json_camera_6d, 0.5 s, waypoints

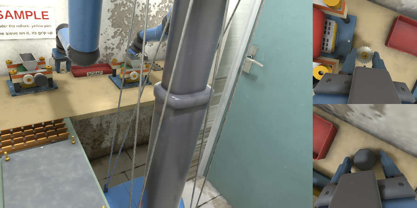R -193 -254 1434, -53 62 57, 37 -44 82, 74. L -475 -178 1141, -35 61 71, 77 -24 59, 42. Base. Camera 572, 12 -85 -51
{"right": {"position": [-0.193, -0.254, 1.434], "rotation": [-0.765, -0.644, -0.005, 0.367, -0.442, 0.819], "gripper": 0.074}, "left": {"position": [-0.475, -0.178, 1.141], "rotation": [-0.532, -0.753, 0.388, 0.772, -0.243, 0.587], "gripper": 0.042}, "base": [0.000, 0.000, 0.000]}

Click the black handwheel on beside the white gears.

{"right": {"position": [-0.192, -0.254, 1.433], "rotation": [-0.765, -0.644, -0.005, 0.367, -0.442, 0.818], "gripper": 0.034}, "left": {"position": [-0.475, -0.178, 1.141], "rotation": [-0.532, -0.753, 0.387, 0.772, -0.243, 0.587], "gripper": 0.032}, "base": [0.000, 0.000, 0.000]}
